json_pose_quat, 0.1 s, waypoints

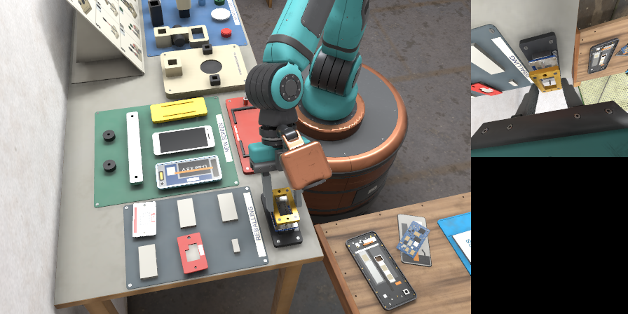R 704 -116 61, 56 21 -80, -35 94 -1, 45. Camera 1170 -135 772, -62 -10 -78, -17 99 0
{"arm": {"position": [0.704, -0.116, 0.061], "rotation": [0.309, -0.171, 0.934, 0.054], "gripper": 0.045}}

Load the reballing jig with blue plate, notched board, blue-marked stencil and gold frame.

{"arm": {"position": [0.704, -0.117, 0.052], "gripper": 0.039}}
